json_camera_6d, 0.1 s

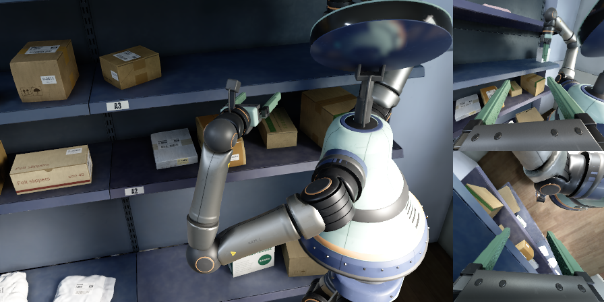R 327 -287 1280, 3 84 54, -46 49 -74, 80. L 81 -133 1026, 41 -45 80, 90 6 -43, 80. Camera 959, -3 -84 -54
{"right": {"position": [0.327, -0.287, 1.280], "rotation": [0.887, 0.227, -0.402, -0.460, 0.494, -0.738], "gripper": 0.080}, "left": {"position": [0.081, -0.133, 1.026], "rotation": [-0.147, -0.893, -0.425, 0.900, 0.057, -0.431], "gripper": 0.080}}

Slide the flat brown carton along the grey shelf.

{"right": {"position": [0.328, -0.265, 1.294], "rotation": [0.887, 0.226, -0.402, -0.460, 0.494, -0.738], "gripper": 0.080}, "left": {"position": [0.082, -0.112, 1.039], "rotation": [-0.148, -0.893, -0.425, 0.900, 0.057, -0.432], "gripper": 0.080}}
